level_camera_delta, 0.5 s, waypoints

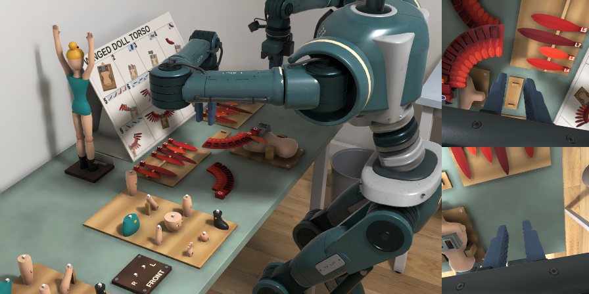R 160 770 1712, 0 100 0, 48 0 88, 22. L -35 800 1516, 1 100 0, -85 0 52, 26. Base. Camera 909, 0 50 86, 100 -1 0

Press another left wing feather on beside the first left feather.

R500500500 L406533525500496500500 B500500500
